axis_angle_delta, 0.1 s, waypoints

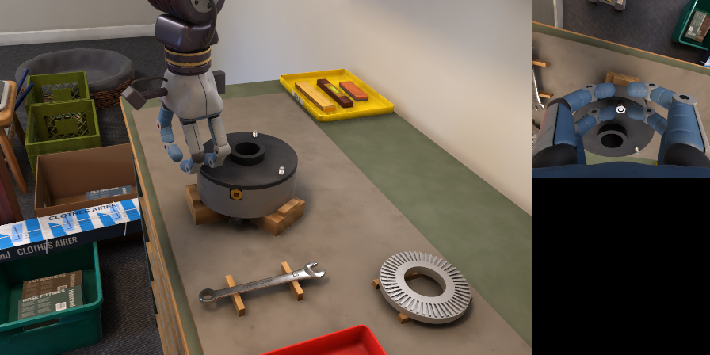R 736 206 107, 0 0 -100, -25 97 0, 13, tips 18 -15 130, 18 15 130, -18 15 131, -18 -15 130. Base. Camera 617 -377 483, 31 77 -56, 94 -35 4

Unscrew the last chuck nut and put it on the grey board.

position: 0.2 1.0 0.0; rotation: 0.00 0.00 -1.00 40.2; gripper: 1.4; thumb: 0.0 -0.1 0.1; index: 0.0 0.0 0.0; middle: 0.0 -0.1 0.0; ring: 0.0 0.0 0.0
base: 0.0 0.0 0.0
